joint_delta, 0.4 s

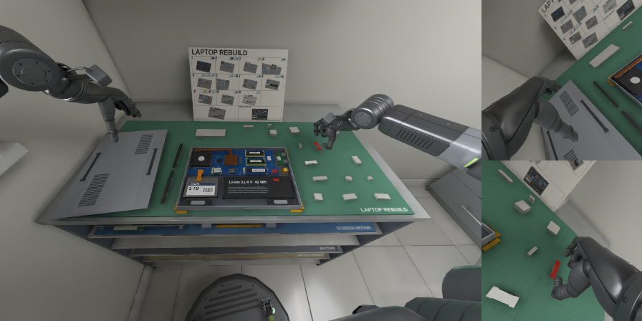R joints 103 74 -100 97 73 -53 32, 545 -429 36, 0 0 -100, 100 -5 0, 31, tips 15 15 107, 16 78 107, 6 44 74, -10 41 66, -22 39 60. L joints 121 50 -102 96 86 -63 34, 577 223 171, 0 0 -100, -97 26 0, 96, tips 15 12 123, 21 -106 124, 4 -106 125, -13 -107 122, -28 -104 102. Torso joints 213. Base. Head -11 41. Camera 135 -18 457, 65 -15 -75, -20 -98 2

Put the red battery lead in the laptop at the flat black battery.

R473499493501472531525501t500500500i500500500m500500500r500500500l500500500 B500500500
